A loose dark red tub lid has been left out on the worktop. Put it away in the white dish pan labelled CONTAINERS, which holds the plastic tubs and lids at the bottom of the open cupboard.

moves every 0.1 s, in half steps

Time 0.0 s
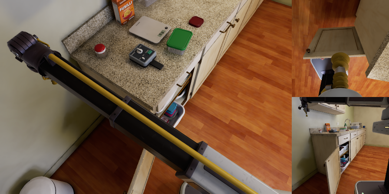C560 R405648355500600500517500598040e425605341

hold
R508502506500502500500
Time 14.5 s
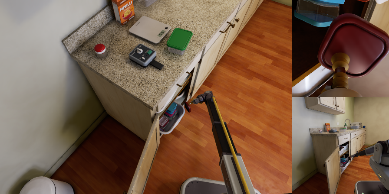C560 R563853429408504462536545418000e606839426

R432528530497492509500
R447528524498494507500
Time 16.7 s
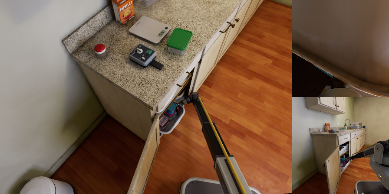C560 R543871437410497457538545419040e587860437

hold
hold
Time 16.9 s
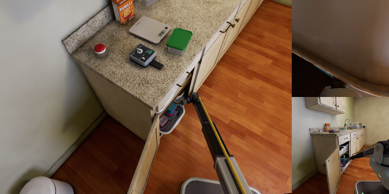C560 R543871437410497457538545419040e587860437

hold
hold
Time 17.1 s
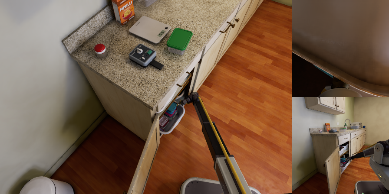C560 R543871437410497457538545419040e587860437

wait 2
R505500503
R514498506
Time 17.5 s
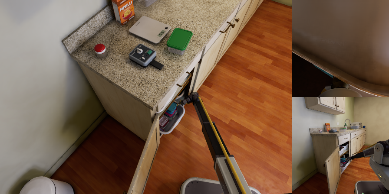C560 R543871437410497457538545419040e587860437

R522496510
R526494508
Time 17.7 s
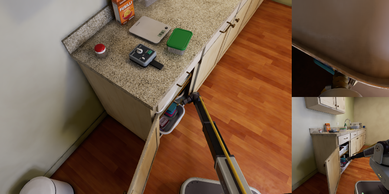C560 R545871438410497457538545419040e589859438

R531488505499500498500
R539476496502504493500
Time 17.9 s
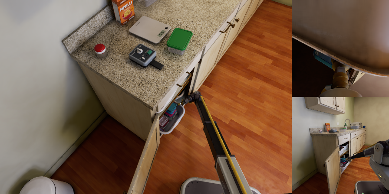C560 R548870439410497457538544419040e592858438

R549460488505508488500
R560444476507512483500
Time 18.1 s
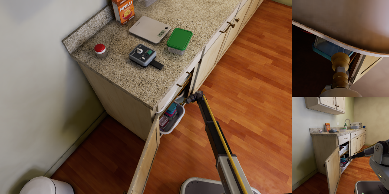C560 R553866438409501459537544418040e596853436

R565436473508514480500
R565436473509514482500
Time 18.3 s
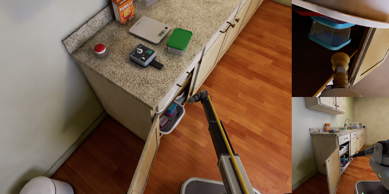C560 R559860435407508463536544418040e603844431

R554448478506510486500
R539464485503508489500
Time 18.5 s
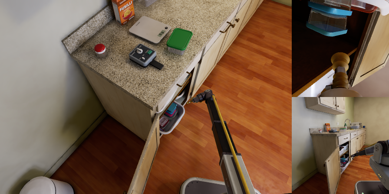C560 R565854433406514468535544417040e608836426

R520478491502504493500
R510490497
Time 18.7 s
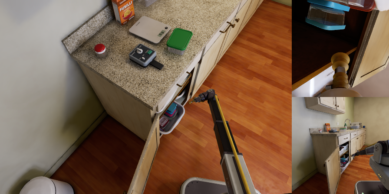C560 R568852432406517469535544417040e611832424

hold
hold
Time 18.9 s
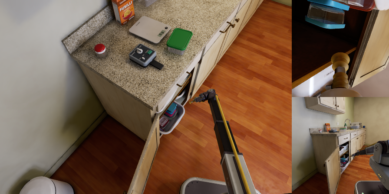C560 R568851432406517469535544417040e611832424

hold
hold
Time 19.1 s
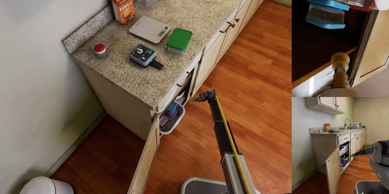C560 R568852432406517469535544417040e611832424

hold
hold
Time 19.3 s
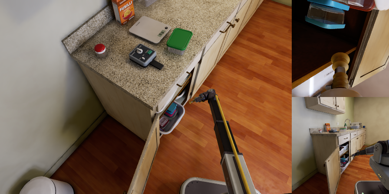C560 R568852432406517469535544417040e611832424

hold
hold
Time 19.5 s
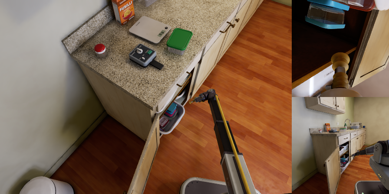C560 R568852432406517469535544417040e611832424

done
